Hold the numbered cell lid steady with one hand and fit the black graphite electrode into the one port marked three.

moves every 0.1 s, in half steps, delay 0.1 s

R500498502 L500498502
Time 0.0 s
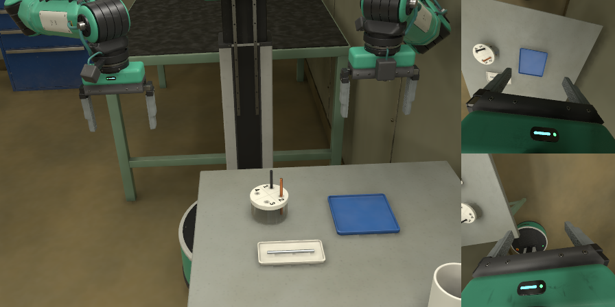C531 R438611474501600500400501501110e380567547 L562609472500600501600500498110e608589545

R506498501500502500500 L497502496502496502500
R514500502502506500493 L494506489507492505500e490488485
R524502501502510498500 L489514477512486510500e484480476
R536504499504514497493 L481520468516480514500e477474469
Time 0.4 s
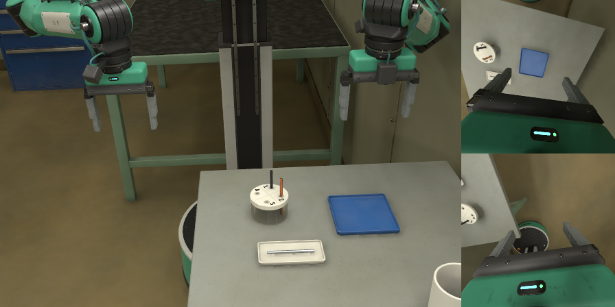C531 R440611474501600501400501504103e381567546 L562610470498600504600502502110e607588543

R546506499504518497500 L473528466520474515500e471470466
R552508499506520497492 L471532464521472517500e471466464
R556510498505522495500 L469534468519472518500e465474469
R559510500505524495493 L466536473519474518500e454486472
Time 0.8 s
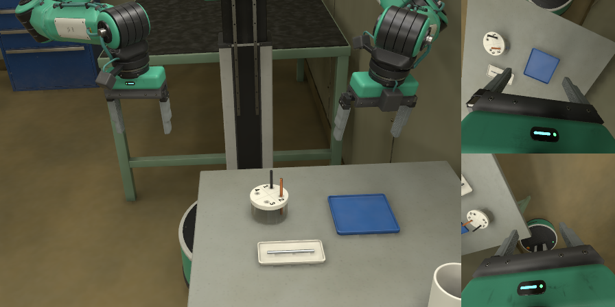C531 R450613473504600504402503517088e387570542 L556617462484597518597512522110e602582537

R557508500506524497500 L462538477519474518500
R554510498506524497493 L461538483519472518500
R556510498504524497500 L460538488519472518500
R557510500504522497492 L461538494519472518500
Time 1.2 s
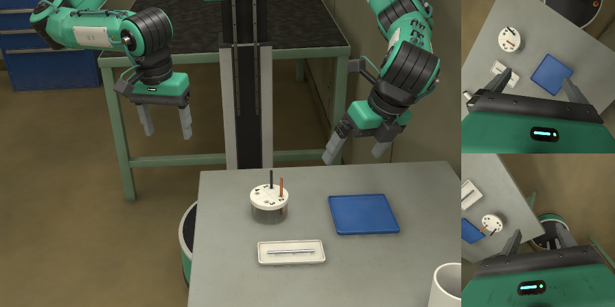C531 R464616472508599508407504537074e398574537 L547626456465590528586519546110e590581532

R556508498505522495500 L461534496517472518500
R556510498505524495493 L462532501517472518500
R556510498506524497500 L464528503517472518500
R556510498504524497492 L465526507517472520500
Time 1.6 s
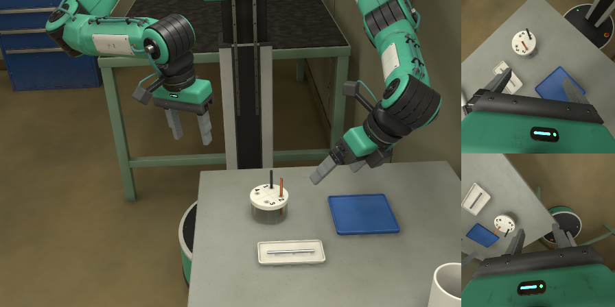C531 R475618472512599510414505551059e405576535 L539633455450581530574522564110e584582531

R556512496504524497500 L467522509517472520500
R556512498504522497493e547504487 L469520510517472518500
R556512498506522497500e547502487 L471516510517472518500
R556512496506524497492 L473514512517472520500
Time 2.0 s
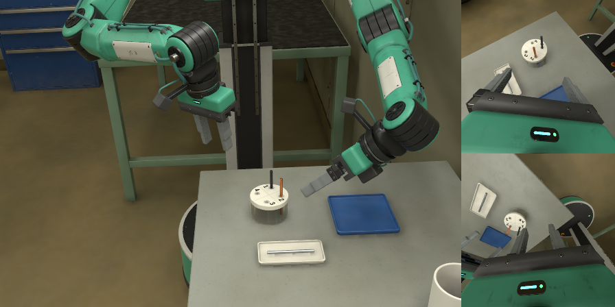C531 R488621470516598512426504567044e417579532 L532638456431568527553521582110e581588534

R558514496504524497500 L474512514519472519500
R558514496504524497494 L476508514519472518500
R556514498504522497500 L478506513517472518500
R552514497504522497496 L480506513517470520500
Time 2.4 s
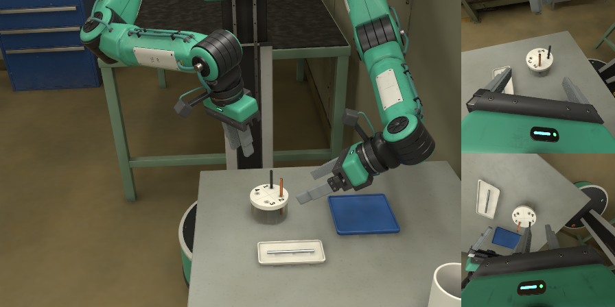C531 R499624469519597513437502578030e425580531 L527641458420556521535516592110e580594538

R544512498504518499500 L480504513517470520500
R536508497502514500500 L480502513517472520500
R526504498502510498500 L484502512515474518500
R516504500502508498500 L488500512514478514500
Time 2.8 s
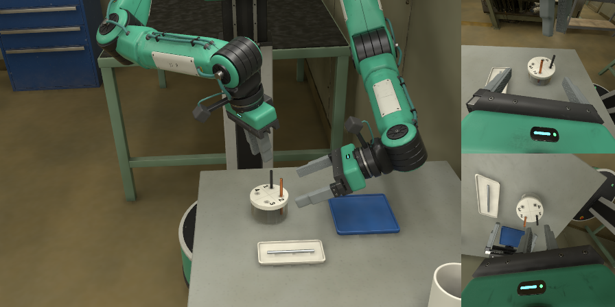C531 R508627468521597513447500585026e434581530 L523642460409541509513506599110e580604547

R508502501 L491498509510484511500
R506500501500502500500 L495498505505490507500
R504498501500502500500 L497498505503494504500
R502498502
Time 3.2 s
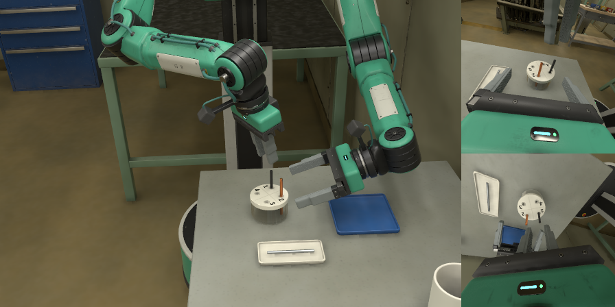C531 R511628467522597513450500587026e437581530 L521642462406535501501500600110e580610554

R500498502
L498498502500500500500
hold
hold
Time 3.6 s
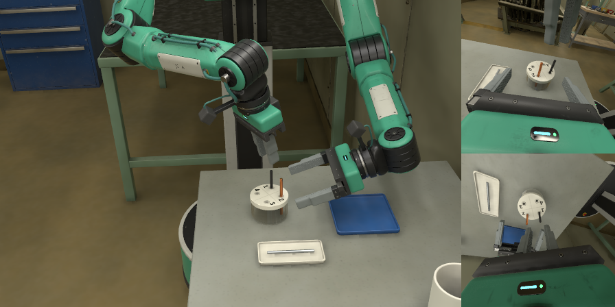C531 R511628467522597513450500587026e437581530 L521642462406534501501500600110e580610554

hold
hold
R499498504 L499496504
R497496507 L499494504
L499496504
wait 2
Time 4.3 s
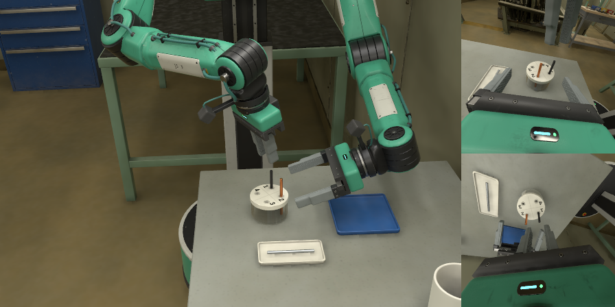C531 R511627468522597513450500587026e436582530 L521642462406534501501500600110e580610554

R500500502 L497498505
R501506504 L489506508
R501514508 L477514511
R502522512498502500500 L464522513
R504528512 L455526512500500500495
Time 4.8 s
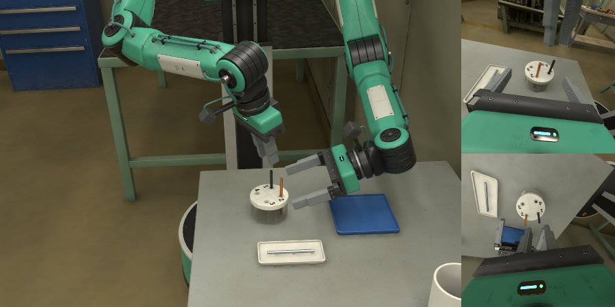C531 R511629468522597513450500587026e437582531 L519644463406534501501500600110e578611555

R503530510 L455526511
R501528508 L459524508500500500495
R501522506e504502501 L464518503
R503520504 L472514502500500500484
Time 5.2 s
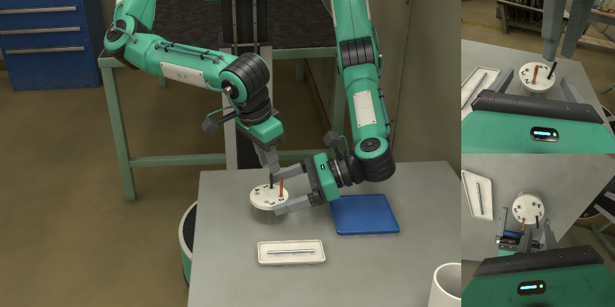C531 R512636470522597512451500587026e437586533 L509650465406534501501500600101e572612555

R501518504 L484506502
R503518506 L494500503500500500488
R501516504
R501514504
